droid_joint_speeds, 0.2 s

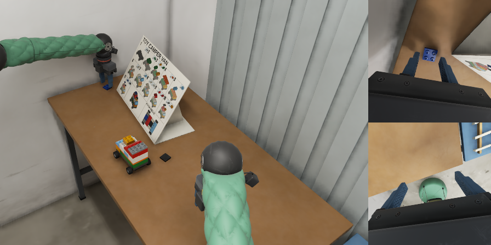R joints 63 36 -63 109 -108 106 -115, 732 -105 255, 0 0 -100, 0 -100 0, 110. L joints 54 61 -60 45 80 -76 4, 769 895 32, 0 0 -100, 40 -92 0, 45. Torso joints 727. Base. Camera 407 -499 993, 38 66 -65, 89 -46 5

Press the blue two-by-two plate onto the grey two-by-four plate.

[0.00, 0.00, 0.00, 0.00, 0.00, 0.00, 0.00, 0.00, -0.03, -0.07, 0.02, -0.12, -0.01, 0.06, -0.06, 0.59, 0.000, 0.000, 0.000, 0.00]
